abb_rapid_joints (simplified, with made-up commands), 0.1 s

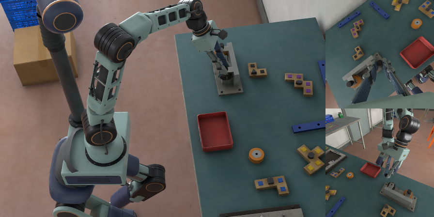R joints -17 13 32 103 -34 58 80, 456 274 975, 41 -11 -91, -27 -96 0, 21. Torso joints 222. Base. Camera 393 -1028 2455, -8 60 -80, 100 4 -7
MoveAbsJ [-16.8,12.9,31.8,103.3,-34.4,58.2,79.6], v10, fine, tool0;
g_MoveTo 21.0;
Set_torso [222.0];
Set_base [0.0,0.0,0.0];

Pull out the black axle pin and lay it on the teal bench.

MoveAbsJ [-11.0,14.7,32.1,100.1,-24.1,60.8,68.1], v300, fine, tool0;
g_MoveTo 0.0;
